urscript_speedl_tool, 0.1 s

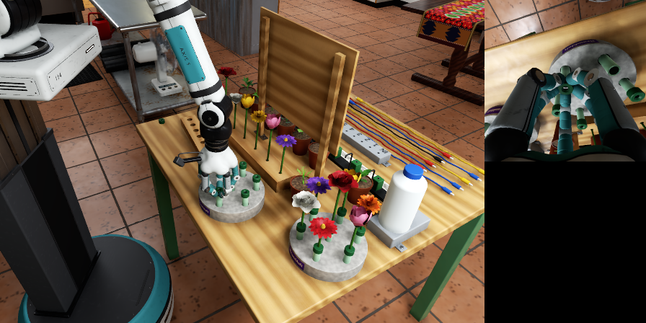R -59 679 744, 0 100 0, 63 0 78, 18, tips 0 -14 145, 15 -4 146, 9 15 147, -11 16 146, -16 -5 146. Base. Camera 1578, 1 61 79, 100 -1 0

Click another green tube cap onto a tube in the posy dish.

speedl(in_tool([0.004, -0.002, 0.044, 0.00, 0.00, 0.00]), a=5)
rq_move(250)
set_thumb([0.000, 0.000, 0.000])
set_index([0.000, 0.000, 0.000])
set_middle([0.000, 0.000, 0.000])
set_ring([0.000, 0.000, 0.000])
set_little([0.000, 0.000, 0.000])
set_base([0.000, 0.000, 0.00])
